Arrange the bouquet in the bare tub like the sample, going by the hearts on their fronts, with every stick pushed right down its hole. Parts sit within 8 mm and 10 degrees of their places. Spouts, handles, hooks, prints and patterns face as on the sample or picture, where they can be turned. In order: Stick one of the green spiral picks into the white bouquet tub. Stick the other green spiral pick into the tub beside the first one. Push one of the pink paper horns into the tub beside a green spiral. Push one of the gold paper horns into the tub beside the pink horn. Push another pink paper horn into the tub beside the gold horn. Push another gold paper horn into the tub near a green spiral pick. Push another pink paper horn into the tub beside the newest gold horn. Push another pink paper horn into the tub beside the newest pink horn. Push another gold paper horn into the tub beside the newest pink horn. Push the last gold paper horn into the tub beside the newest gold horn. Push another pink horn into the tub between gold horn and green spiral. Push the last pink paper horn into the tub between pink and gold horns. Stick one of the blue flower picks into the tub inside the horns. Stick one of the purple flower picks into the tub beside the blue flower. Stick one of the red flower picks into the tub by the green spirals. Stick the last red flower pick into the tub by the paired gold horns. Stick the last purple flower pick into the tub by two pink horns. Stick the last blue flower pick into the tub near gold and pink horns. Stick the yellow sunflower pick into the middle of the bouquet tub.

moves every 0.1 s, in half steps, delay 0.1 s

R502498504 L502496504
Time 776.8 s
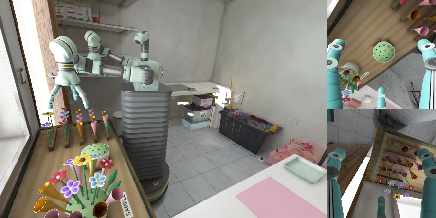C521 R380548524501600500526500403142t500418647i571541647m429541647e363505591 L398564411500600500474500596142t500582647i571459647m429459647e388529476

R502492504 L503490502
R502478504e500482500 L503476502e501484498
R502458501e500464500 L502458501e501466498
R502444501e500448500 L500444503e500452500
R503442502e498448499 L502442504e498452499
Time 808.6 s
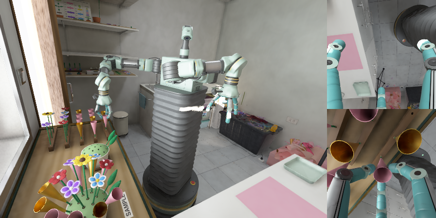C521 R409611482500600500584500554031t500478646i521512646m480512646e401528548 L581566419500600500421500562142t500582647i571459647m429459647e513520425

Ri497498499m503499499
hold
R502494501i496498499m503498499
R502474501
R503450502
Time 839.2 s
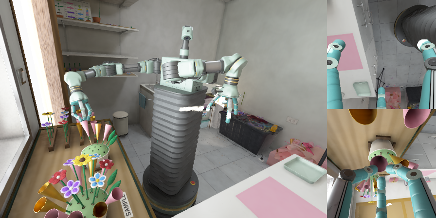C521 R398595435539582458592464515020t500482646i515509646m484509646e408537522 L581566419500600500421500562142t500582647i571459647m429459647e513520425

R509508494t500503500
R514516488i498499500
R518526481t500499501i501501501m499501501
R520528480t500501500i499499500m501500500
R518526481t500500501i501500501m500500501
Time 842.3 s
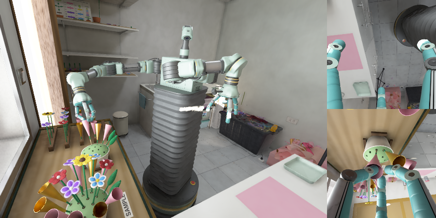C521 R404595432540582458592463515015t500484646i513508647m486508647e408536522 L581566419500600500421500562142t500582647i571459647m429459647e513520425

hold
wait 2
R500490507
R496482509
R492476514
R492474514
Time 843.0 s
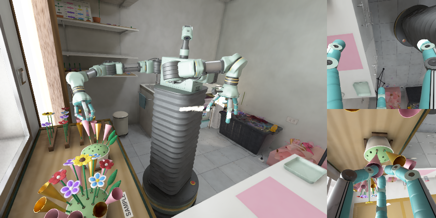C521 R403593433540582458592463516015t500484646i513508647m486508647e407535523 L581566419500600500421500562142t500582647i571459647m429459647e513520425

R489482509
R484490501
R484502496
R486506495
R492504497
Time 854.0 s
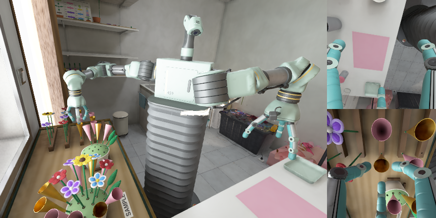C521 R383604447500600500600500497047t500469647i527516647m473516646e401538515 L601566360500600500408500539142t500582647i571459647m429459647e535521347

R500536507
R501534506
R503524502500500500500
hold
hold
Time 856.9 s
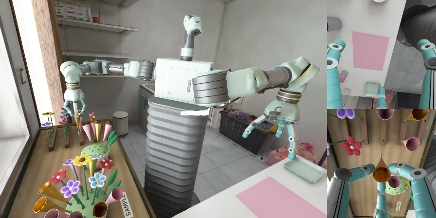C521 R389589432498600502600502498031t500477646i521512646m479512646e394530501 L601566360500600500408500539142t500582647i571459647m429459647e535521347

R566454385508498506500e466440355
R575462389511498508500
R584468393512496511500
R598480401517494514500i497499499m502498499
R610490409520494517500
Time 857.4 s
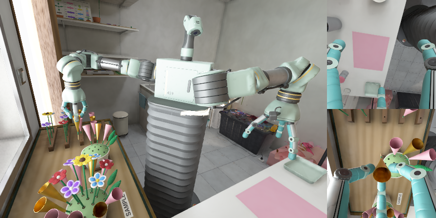C521 R405581408491599511600509501031t500477646i521512646m479512646e389518468 L601566360500600500408500539142t500582647i571459647m429459647e535521347

R617502419526492519500
R623510426526492521500
R623520431528490523500
R624528434530492524500
R618538435532492523500
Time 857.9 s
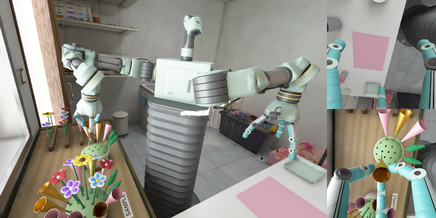C521 R429584391474592530597524511031t500477646i521512646m479512646e400513426 L601566360500600500408500539142t500582647i571459647m429459647e535520347

R612542437531492522500
R585544450526492519500
R556540467518492516500
R526526484510496510500
R510512497
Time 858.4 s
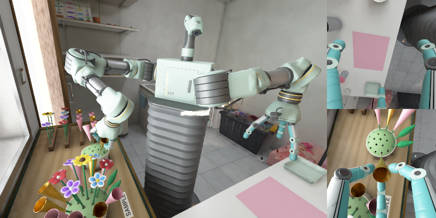C521 R446593381460580545592534521031t500477646i521512646m479512646e421518399 L602567359500600500408500539142t500582647i571459647m429459647e535520347

hold
hold
hold
hold
hold
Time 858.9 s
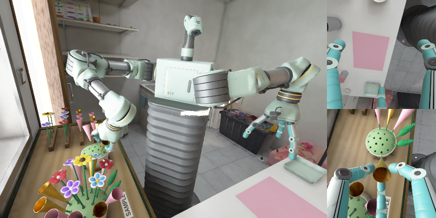C521 R446593381460580545592534521031t500477646i521512646m479512646e422518398 L601566360500600500408500539142t500582647i571459647m429459647e535520347

R499498502
R498498503
hold
hold
hold
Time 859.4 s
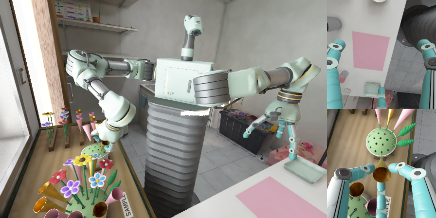C521 R446594381460580545592534521031t500477646i521512646m479512646e422518399 L601566360500600500408500539142t500582647i571459647m429459647e535520347

hold
R498504506
R496510512
R493516517i497499499m503500499
R493516517
R493512513
R493512510
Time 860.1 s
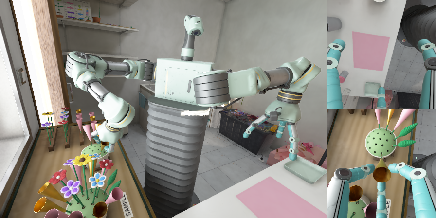C521 R444597384460580545592534521031t500477646i521512646m480512646e420520400 L601566360500600500408500539142t500582647i571459647m429459647e535520347

R492516511
R489522515
R492516511m502499500
R495508506m501498500
Rt500501500i499499500
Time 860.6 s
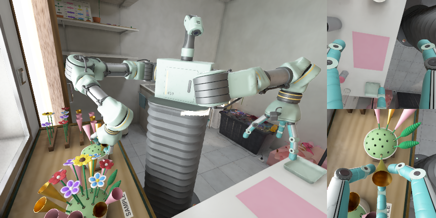C521 R443600385460580545592534521028t500478646i519512646m481511646e418523401 L601566360500600500408500539142t500582647i571459647m429459647e535520347

hold
Ri499499500
Rt500501500
R499498504i500499500
Rt500499500i501501500m499500500
R500496503t500497500i502501500m498501500
R504490498t500496500i503502500m497502500
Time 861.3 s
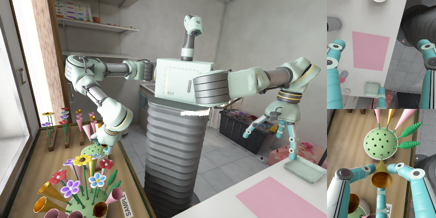C521 R442600386460580545592534521028t500478646i519512646m481511646e418523401 L601567360500600500408500539142t500582647i571459647m429459647e535520347

R509478491498500499500t500495500i505503500m495503500
R515468486497498498500t500496500
R519462484495498496500t500497501m497502501
R518464486i502501501
R511474491
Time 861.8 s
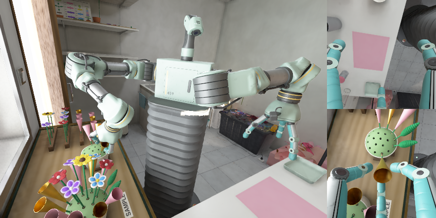C521 R445596383461581543592533521041t500472646i524515646m475514646e420519400 L601566360500600500408500539142t500582647i571459647m429459647e535520347

R505484496t500499500
hold
hold
hold
R507502497507490497500t500505500i496497500m504498500
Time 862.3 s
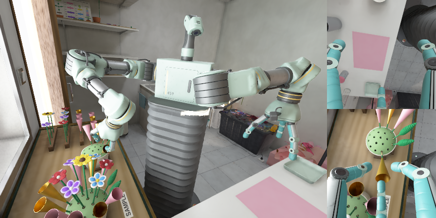C521 R446593382461582543592533521042t500471647i525515647m475514647e420518400 L601567360500600500408500539142t500582647i571459647m429459647e535520347

R513506492516478494500t500512500i489493500m511494500
R518512486525470493500t500512500i489493500m511494500
R519516484529468494500t500503499i495497498m504498498
R519518484530472497500t500504499i495497498m505497498
R517520487527476497500t500502499m502499499
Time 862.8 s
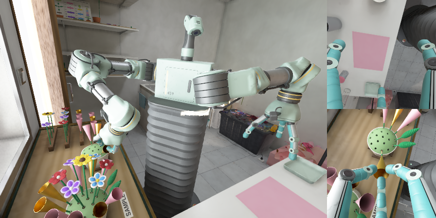C521 R449596379456576548587524543020t500481646i515509646m485509645e429518393 L601567360500600500408500539142t500582647i571459647m429459647e535520347

R510516493520484500500t500504499i496498499m504498499
R505512496513490499500m502499500
Rt500501500i499499500
hold
Rt500499501i502501501m499501501
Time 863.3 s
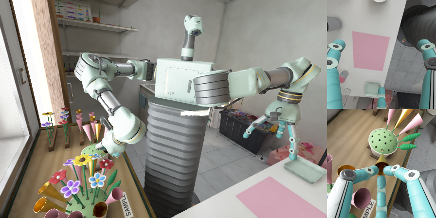C521 R450599377452571552584518552013t500485646i512507645m488507646e435520389 L601567360500600500408500539142t500582647i571459647m429459647e535520347

Rt500501500i499500500m501499500
Rt500499501i502501501m498501501
R499498504t500501499i498499499m502499499
R498502506502500501500t500500501i502501501m499501501
R496504509
R494506508503500500500
R493504510
R492498511498500496500t500499500
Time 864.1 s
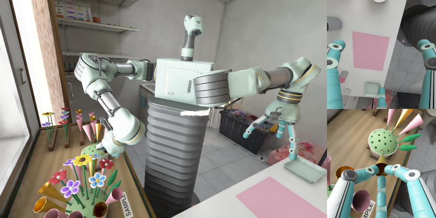C521 R449599378452570553584518552014t500485647i514508646m487508647e435521389 L602567360500600500408500539142t500582647i571459647m429459647e535520347

R488492516492500494500
R485484521487500488500
R480480525483500486500
R477480528483500483500
R479482526483500486500
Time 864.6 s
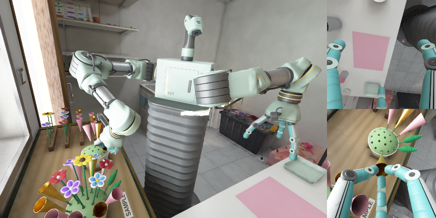C521 R447597381458578546585516551015t500485646i514508646m487508647e425518396 L602567360500600500408500539142t500582647i571459647m429459647e535520347

R486488519
Rt500498500
Rt500498501m499500500
hold
hold
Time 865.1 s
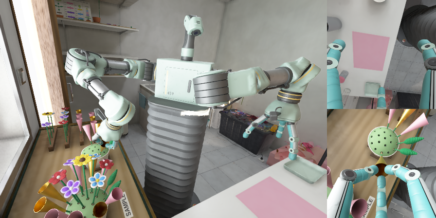C521 R445596383461582542585515550016t500484647i514508646m486508647e420517400 L601567360500600500408500539142t500582647i571459647m429459647e535520347

R495506506
R492516511
R486526517
R483532520
R484530518
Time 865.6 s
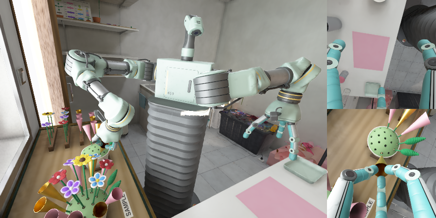C521 R443599385461582542585515550015t500484647i514508646m486508646e419519401 L602567360500600500408500539142t500582647i571459647m429459647e535520347

R488524516
R492514511
R495508511i500500501
R503490502
R509474494t500497502
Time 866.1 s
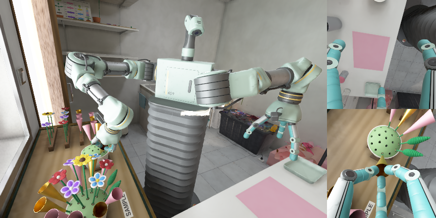C521 R443601385460582542585516550014t500485646i513507647m486508646e418520401 L602567360500600500408500539142t500582647i571459647m429459647e535520347

R511472491
Rt500501500
R506492499
Rt500501499
hold
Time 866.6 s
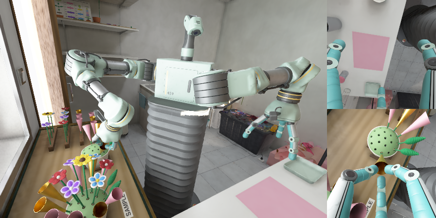C521 R444597384461582542585515550015t500484647i513508647m486508646e419518401 L601566360500600500408500539142t500582647i571459647m429459647e535520347

R498494503498502499500t500496499i503502499m497502500
R490482507494508495500t500488500i510506499m490506500
R476468517487514493500t500485500i513508500m487508500
R450458538480520490500
R424458561477526488500
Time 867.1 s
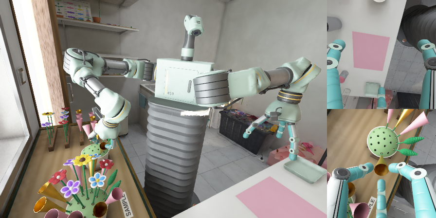C521 R439593387468586538590515541044t500469646i526515647m474515646e413516407 L602567360500600500408500539142t500582647i571459647m429459647e535520347

R407464581475528487500
R403472590475528487500
R407482595475526490500
R410488598478524489500
R412494599480522490500
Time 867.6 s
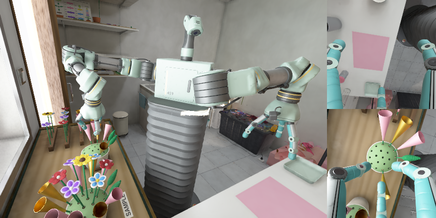C521 R419588407483595526597512520047t500468646i527516647m473516646e393515444 L601566360500600500408500539142t500582647i571459647m429459647e535520347

R415498601481522492500
R416504602483520493500
R418510604483520493500
R420514605485518494500
R420518605485516494500
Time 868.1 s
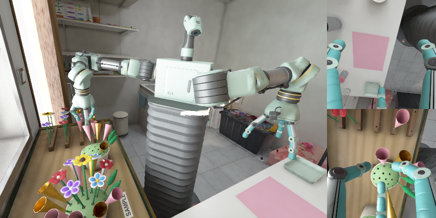C521 R403590426491598516600508505047t500468646i527516647m473516646e389524484 L601566360500600500408500539142t500582647i571459647m429459647e535521347

R421520606487516493500
R422524604487514493500
R425526604489514495500e553560617
R426530602488514496500
R429534599488514496500
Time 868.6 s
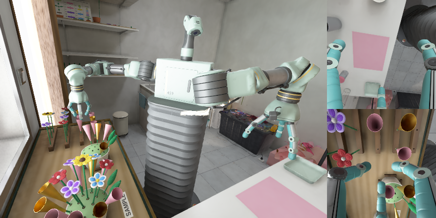C521 R386596448498600507600503494047t500468646i527516647m473516646e400538514 L601566360500600500408500539142t500582647i571459647m429459647e535521347

R431538593490512497500
R445536576492510497500
R461532554492508497500
R480518528
R495508511
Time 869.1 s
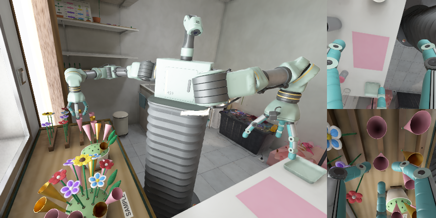C521 R374604463501600500599499486047t500468646i527516647m473516646e409543525 L601566360500600500408500539142t500582647i571459647m429459647e535521347

hold
R504498501502502501500
Re498506496
hold
hold
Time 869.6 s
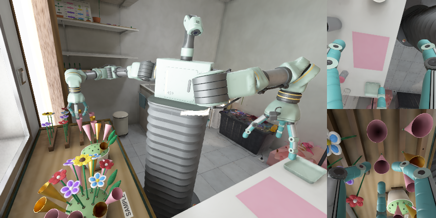C521 R374604464501600500599499485047t500468646i527516647m473516646e409544525 L601566360500600500408500539142t500582647i571459647m429459647e535521347

hold
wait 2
R503494500
hold
R504494501
hold
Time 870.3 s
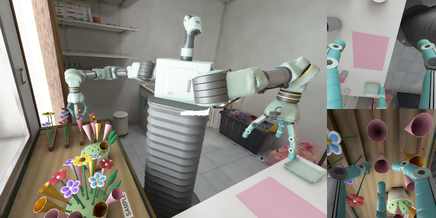C521 R375604463501600500599499485047t500468646i527516647m473516646e409544525 L601566360500600500408500539142t500582647i571459647m429459647e535521347

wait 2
R502512501
R502526501
R500536503
R502534504499498502500
R502522504
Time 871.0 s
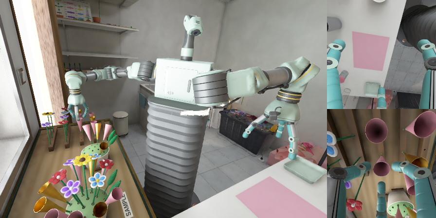C521 R374609463501600500599499485047t500468646i527516647m473516646e409545525 L601566360500600500408500539142t500582647i571459647m429459647e535521347

R503510502
hold
hold
hold
Rt500504500i495497500m504498500
hold
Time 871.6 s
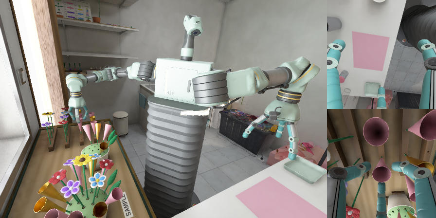C521 R374611464500600500599500486045t500469646i526515647m473515646e409545525 L601566360500600500408500539142t500582647i571459647m429459647e535521347

Rt500504500i495497500m504498500
Rt500504500i496498500m504497500
Rt500504500m504498500
Rt500502499i496497498m503498499
Rt500502499i496497498m503498499
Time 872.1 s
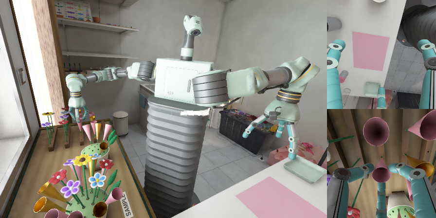C521 R374611464500600500599500486033t500475646i520512647m479512647e409545525 L601566360500600500408500539142t500582647i571459647m429459647e535521347

Ri495497499m503498499
Rt500503500i496498499
hold
hold
Ri497498499
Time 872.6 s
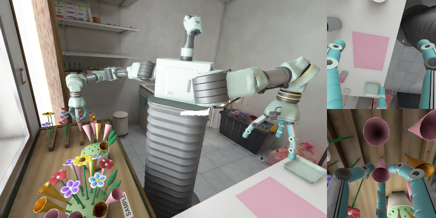C521 R374611464500600500599500486031t500476646i519511647m479512646e409545525 L601566360500600500408500539142t500582647i571459647m429459647e535521347

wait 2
R503474502
R502448501e497488500
R502422497e492482494
R505412486503498500500e483474486
R513412455506494499500e463462459
R523420420511488498500e444454427
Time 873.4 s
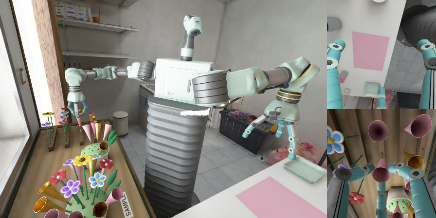C521 R374599462500600500599500486031t500476647i519511647m479512646e407541523 L601566360500600500408500539142t500582647i571459647m429459647e535521347

R534434391513484499500
R543446378514484498500
R553458378516484499500
R560464378516482499500
R568470381516480499500
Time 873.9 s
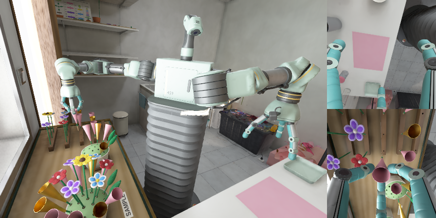C521 R383586436500599512600500499031t500476646i519511647m479512646e393529499 L601566360500600500408500539142t500582647i571459647m429459647e535521347

R573472382517478497500
R576476385520478497500
R580480385521476498500
R583486388521474498500
R588492388521472498500e520464325
